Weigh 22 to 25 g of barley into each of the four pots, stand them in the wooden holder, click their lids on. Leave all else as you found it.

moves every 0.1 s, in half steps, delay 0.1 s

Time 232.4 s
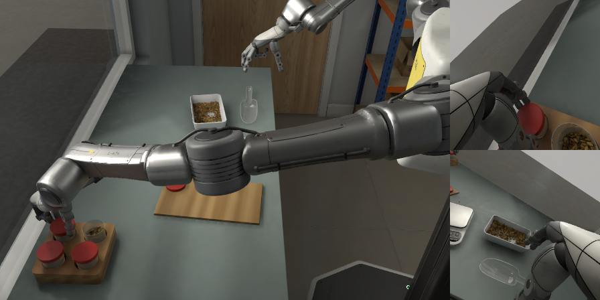C538 R533671588499599489400500508103t509490633i526613634m507613636r489543572e640587610 L400697433501600500578500437054t513486634i526415635m507415635r489456568e499618396

L507512498t503463491i498518497m499517495r500500497
L507514498t503463491r500499497
L505516498t503463491i498519497m500517496r500499497
L505516498500500500500t503463491r500499497
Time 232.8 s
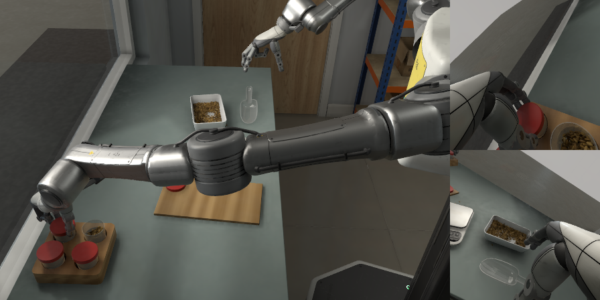C538 R534671588499599489400500508103t509490633i526613634m507613636r489543572e640587610 L400698433500600501578500437051t513484634i526416635m506417634r489455565e499619397

Lt503463491r500499497
Lt503463490
Lt503463490
Lt502463490
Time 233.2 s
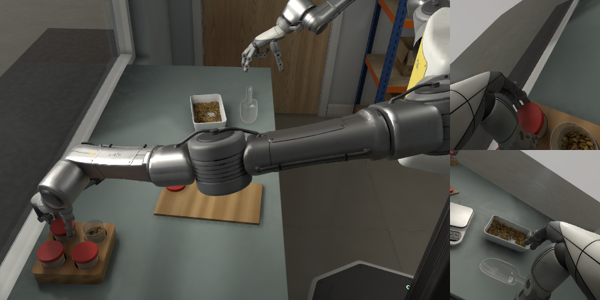C538 R534671588499599489400500508103t509490633i526613634m507613636r489543572e640587610 L400698433500600501578500437051t513484634i526417635m506417634r489454561e499620398

L503500499t501472494i499514498m500513497
L503498497t500490499i500505499m500504499
L505500498t500500501i499500500m500501500
L507498498t500500501i499499500m500499500
Lt500499500
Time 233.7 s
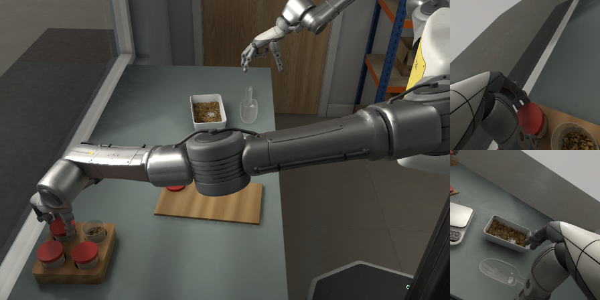C538 R533671588500599489400500508103t509490633i526613634m507613636r489543572e640587610 L400698433501600500578500437054t513486634i526416635m506416634r489454561e499619397

Lt500499499i500499500m500499500
Lt500502499i500497500m500497500
Lt499505499i500493500m500493500r500501503
Lt499507500i500491500m500490500r500502506
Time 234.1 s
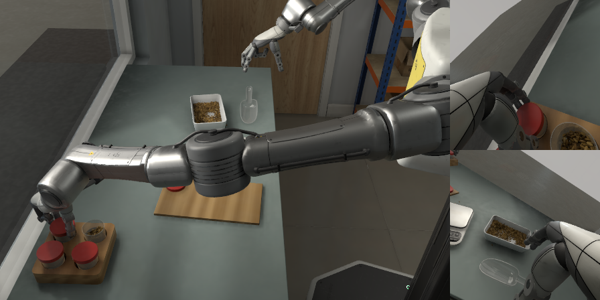C538 R533671588499599489400500508103t509490633i526613634m507613636r489543572e640587610 L400698433501600500578500437057t512487634i526414635m506414635r489454561e499619396

Lt499504500i500494500m500494500r500503507
Lt500501500i500498500r500501506
Lt500499500r500500504
Lr500500503
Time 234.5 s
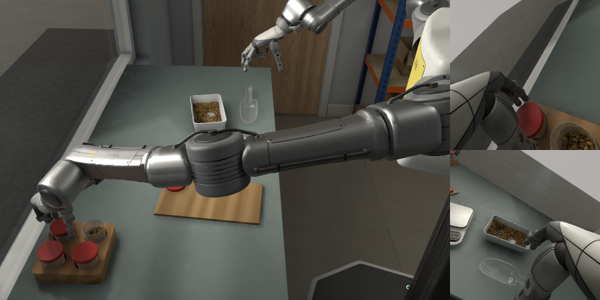C538 R533671588499599489400500508103t509490633i526613634m507613636r489543572e640587610 L400698433501600500578500437071t511493634i526406635m506406635r489457568e499619396

hold
Lm501501501
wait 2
L507482498
L508464501
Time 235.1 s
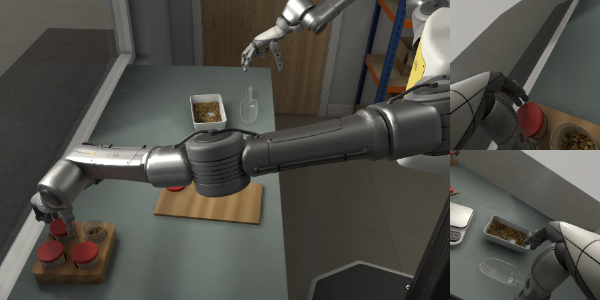C538 R533671588499599489400500508103t509490633i526613634m507613636r489543572e640587610 L400698433501600500578500437069t512492634i526406635m507407636r489457571e499619396

L522450515
L541450531
L565468547500502500500e503428465
L580492559500504500500e504434484
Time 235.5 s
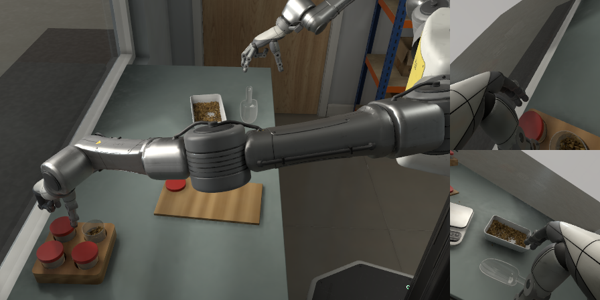C538 R533671588500599489400500508103t509490633i526613634m507613636r489543572e640587610 L402691435500600500578500437069t512492634i526406635m507407636r489457571e499608388

L586504566500504500500
L588506567500504500500
L588506567503504499500
L588506567
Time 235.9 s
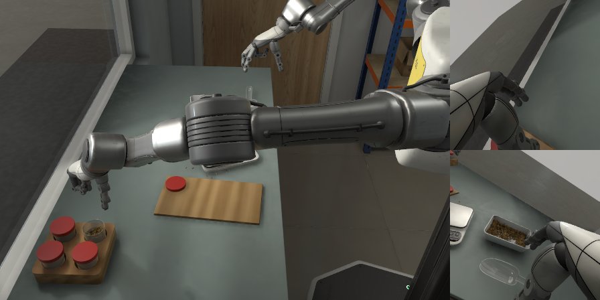C538 R533671588500599489400500508103t509490633i526613634m507613636r489543572e640587610 L421689450499600499576500435069t512492634i526406635m507407636r489457571e500594385

L586506564503504499500
L584506565
L583506567501504498500
L583504567501504498500e495518519
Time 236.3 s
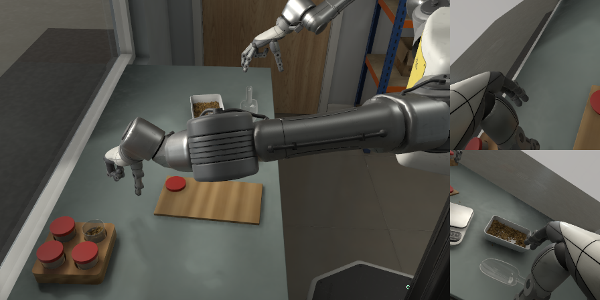C538 R533671588499599489400500508103t509490633i526613634m507613636r489543572e640587610 L439690465499600500574500433069t512492634i526406635m507407636r489457571e501599380

L583504567e492520525
L582506565500504500500e492522531
L571522554e495530530
L556534544
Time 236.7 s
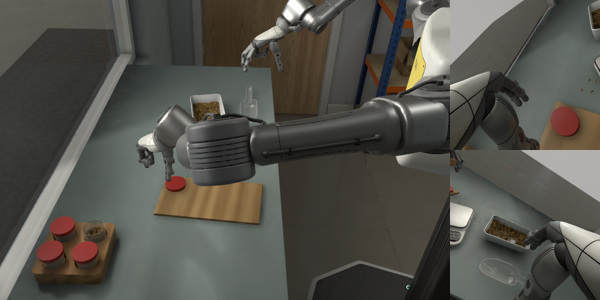C538 R533671588499599489400500508103t509490633i526613634m507613636r489543572e640587610 L457692480499600499573500431069t512492634i526406635m507407636r489457571e499604384

L534540524501502498500
L512536507
L501520498
L501506496
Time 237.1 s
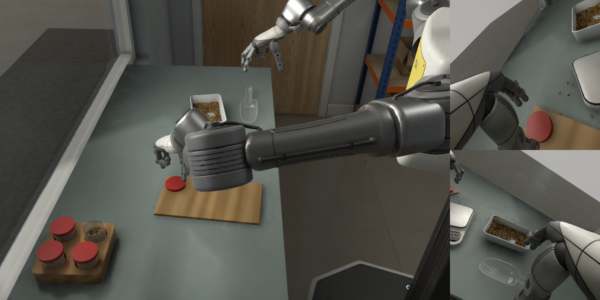C538 R533671588499599489400500508103t509490633i526613634m507613636r489543572e640587610 L465699486500600499572500431069t512492634i526406635m507407636r489457571e499611389

hold
hold
hold
hold
L499498497
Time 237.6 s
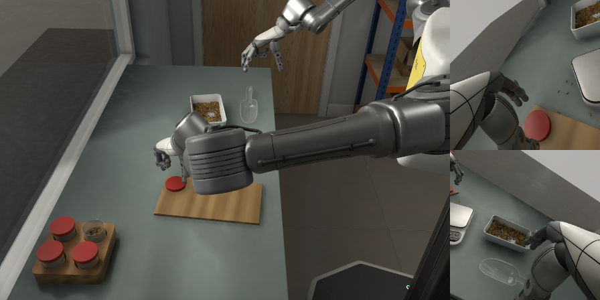C538 R533671588499599489400500508103t509490633i526613634m507613636r489543572e640587610 L465701486500600500572500430069t512492634i526406635m507407636r489457571e499612389

L496500499
L496500499
hold
hold
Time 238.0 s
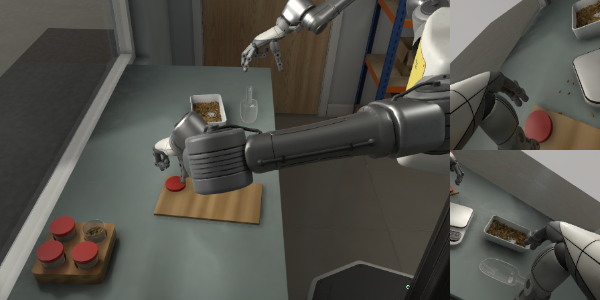C538 R533671588499599489400500508103t509490633i526613634m507613636r489543572e640587610 L464701486500600500572500430069t512492634i526406635m507407636r489457571e499613389

L501500496
L502508494
L504518495502500501500
L503528497
L501532496
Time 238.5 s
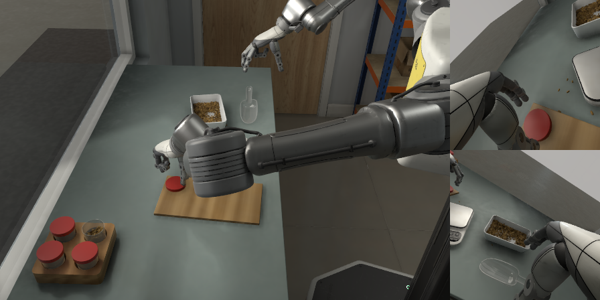C538 R533671588499599489400500508103t509490633i526613634m507613636r489543572e640587610 L464703486500600500572500430069t512492634i526406635m507407636r489457571e499614388

L501528496
L503524497
hold
L501504498
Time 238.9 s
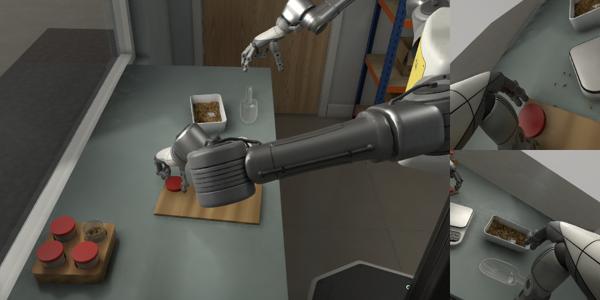C538 R533671588499599489400500508103t509490633i526613634m507613636r489543572e640587610 L464709485500600500572500430069t512492634i526406635m507407636r489457571e500620389

hold
hold
hold
Lt500497500i500502500m500502499
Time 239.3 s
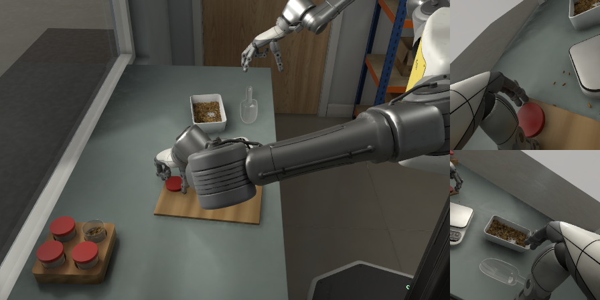C538 R533671588499599489400500508103t509490633i526613634m507613636r489543572e640587610 L464710485500600500572501430069t512492634i526406635m507407636r489457571e500621389

Lt501494501i500505500m500505500
hold
Lt501495500i500505500m499500500
Li500505500
Lt501496500i500505500
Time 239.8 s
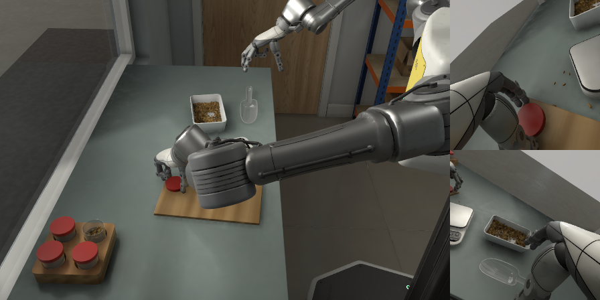C538 R533671588499599489400500508103t509490633i526613634m507613636r489543572e640587610 L464710485500600500572500430062t512488634i526412635m507408635r489457571e500620389

Lt501496500i500505500
Lt501496500i500505500
Lt500498500i500501500m501501500
Lt500497500r500500498
Lm500502500
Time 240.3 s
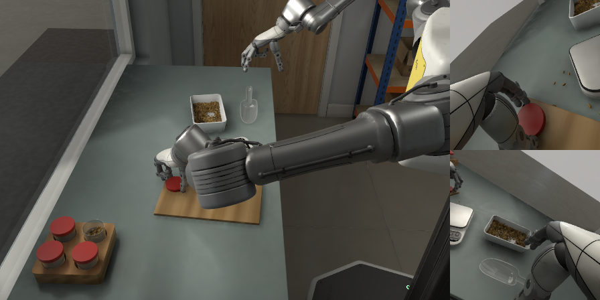C538 R533671588499599489400500508103t509490633i526613634m507613636r489543572e640587610 L464710485500600500572500430059t512487634i526415635m507408635r489457571e500620389

Li500501500r500499497
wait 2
L501488498
L501470498e496470500
L501446496t500497500i499502500m500501500
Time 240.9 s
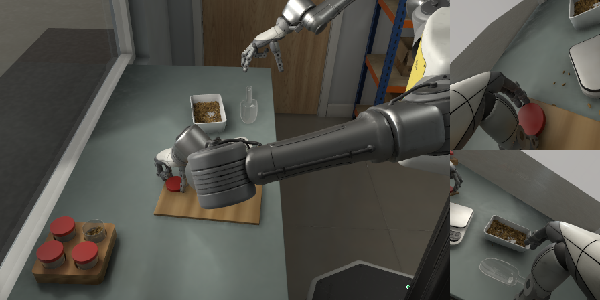C538 R533671588499599489400500508103t509490633i526613634m507613636r489543572e640587610 L464709485500600500572500430058t513486634i526415636m507410635r489456568e500620389

L498428493
L478428470i500503500
L456442444
L440464424e507452462
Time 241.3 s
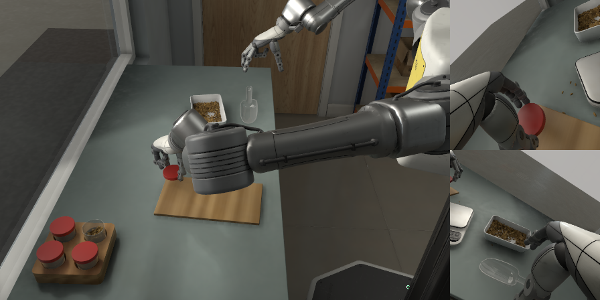C538 R533671588499599489400500508103t509490633i526613634m507613636r489543572e640587610 L463698484499600501572501430057t513486634i525414636m507410635r489456568e499609385

L432484415e509462471
L429492414
L429494414500498500500
L431494414
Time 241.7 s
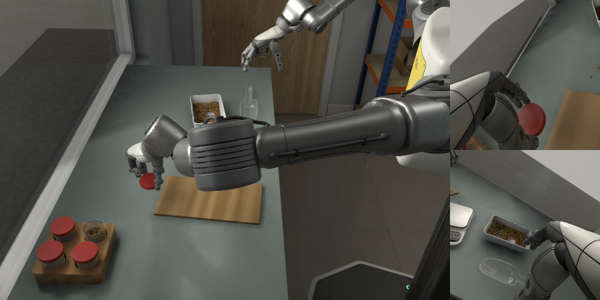C538 R533671588499599489400500508103t509490633i526613634m507613636r489543572e640587610 L448691466500600501572500430057t513486634i526415636m507410635r489456568e502600377

L431492414
L431494414e496460520
L432494415498498499500e494460532
L433490420497498501500e496492516
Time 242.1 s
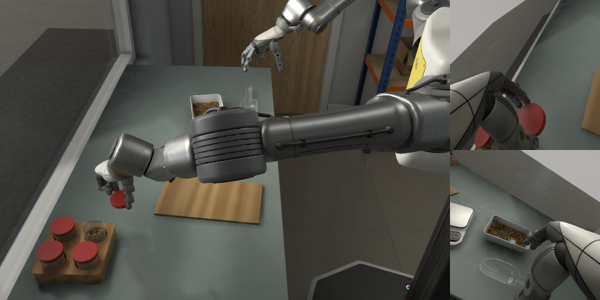C538 R533671588499599489400500508103t509490633i526613634m507613636r489543572e640587610 L432691447500600501572500431057t513486634i526415636m507410635r489456568e503593376

L440494429e500528496
L462510449
L485520473
L497514490
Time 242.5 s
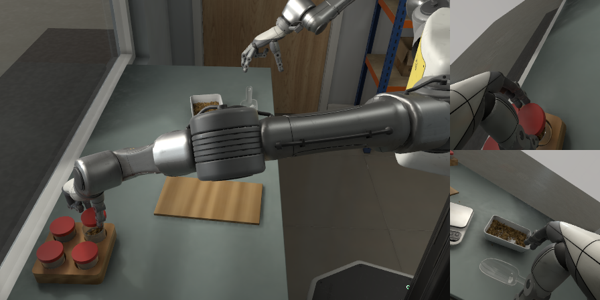C538 R533671588499599489400500508103t509490633i526613634m507613636r489543572e640587610 L419691433500600501573500431057t513486634i526415636m507410635r489456568e502595375

L501504498
hold
L504498500500498500500
hold
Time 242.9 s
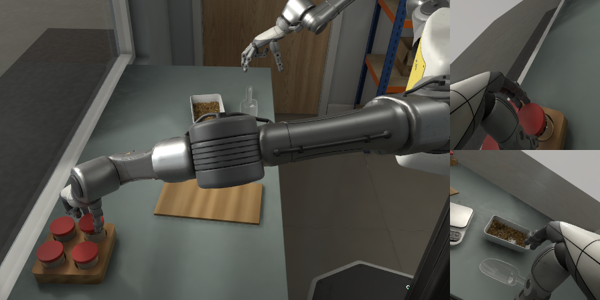C538 R533671588499599489400500508103t509490633i526613634m507613636r489543572e640587610 L418693432500600500573500431057t513486634i526415636m507410635r489456568e502597375

hold
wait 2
L504496501
hold
L504498501
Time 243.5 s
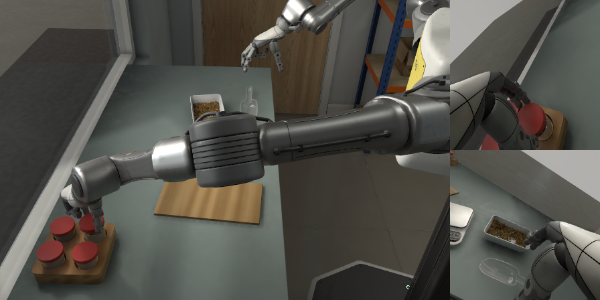C538 R533671588499599489400500508103t509490633i526613634m507613636r489543572e640587610 L419693432500600500573500432057t513486634i526415636m507410635r489456568e502597376

hold
hold
hold
L503506497500504500500
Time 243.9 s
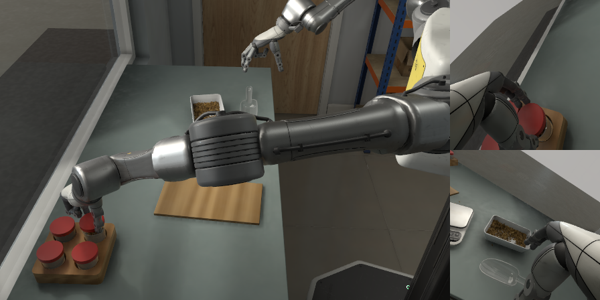C538 R533671588499599489400500508103t509490633i526613634m507613636r489543572e640587610 L419693432500600500573500432057t513486634i526415636m507410635r489456568e502597376

L503516497502506501500
L505520498502506501500
L503518499
L503512499
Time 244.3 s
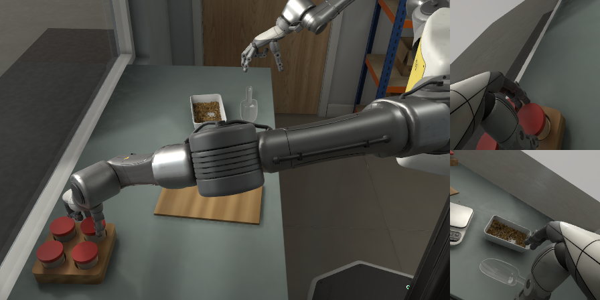C538 R533671588499599489400500508103t509490633i526613634m507613636r489543572e640587610 L419696432500600501571501429057t513486634i526415636m507410635r489456568e502601375

hold
hold
hold
hold
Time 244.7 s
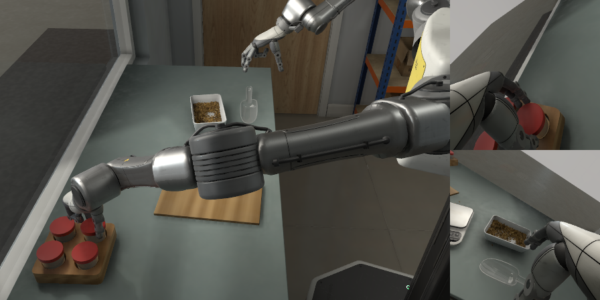C538 R533671588499599489400500508103t509490633i526613634m507613636r489543572e640587610 L419697432500600501571501429057t513486634i526415636m507410635r489456568e502602375

L503502499t502488499i499507499m500505499r500500499
L503508499t503475496i498513498m500511498r500500498
L503512499t504463491i498519496m500516496r500500497
L504514501t504464491i498520496m500512497r500499497
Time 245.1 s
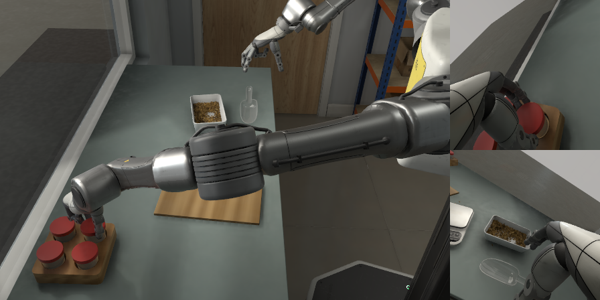C538 R534671588499599489400500508103t509490633i526613634m507613636r489543572e640587610 L419698431500600501571501429052t513484634i526416635m506416634r489456566e502603375

L504516501t504463490i498522496m500513497r500499497
L503516499t504463490r500499497
Lt504463490r500499497
L504512501498500499500t504463490
